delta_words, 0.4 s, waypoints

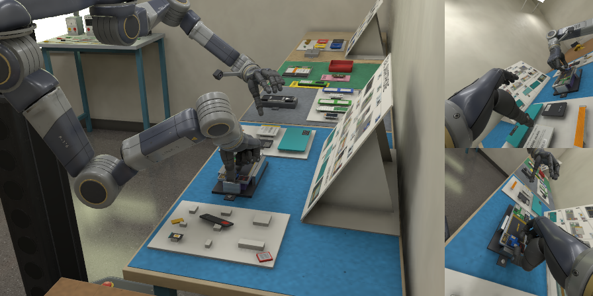R 16 488 944, 8 99 7, 35 -9 93, 10, tips 18 29 106, 18 64 108, 7 45 65, -10 42 57, -21 40 53. L 107 411 1251, 22 64 -74, -19 77 61, 96, tips 15 12 123, 21 -106 124, 4 -106 125, -13 -107 122, -28 -104 102. Base. Camera 528, -2 40 91, 100 4 0

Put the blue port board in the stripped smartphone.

R right 1 down 5 tipright 1 close 10t499502498i501494498m500500500r500500499l500500500 L right 0 B500500500
